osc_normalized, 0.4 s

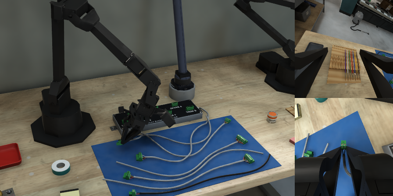R 250 -313 40, 7 -48 -87, -94 27 -22, 9. L 282 487 193, 81 -20 -55, -3 -95 31, 66. Camera 1178 -603 785, -80 31 -52, 36 93 1

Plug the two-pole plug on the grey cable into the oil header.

[-0.085, 0.191, 0.058, 0.173, -0.120, -0.392, 1.00, 0.001, 0.000, 0.002, 0.000, 0.000, 0.000, -1.00]
